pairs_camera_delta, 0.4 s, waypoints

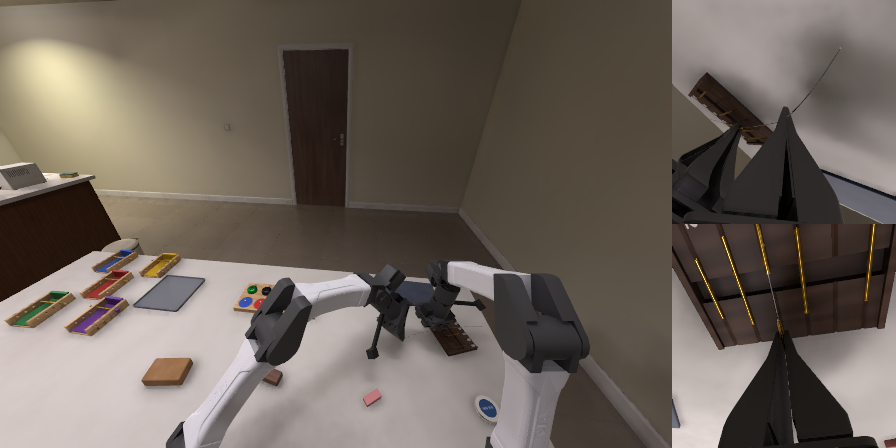R 332 335 721, -12 87 48, 24 49 -84, 3. L 200 348 683, 63 65 43, -58 3 81, 0. Camera 672, 0 -88 -48

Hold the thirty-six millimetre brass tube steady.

R: position x=+6 y=+0 z=+0 rotation rx=-2.4 ry=+0.3 rz=-0.9 grip=-1 | L: position x=+0 y=+0 z=+0 rotation rx=+0.0 ry=+0.0 rz=+0.0
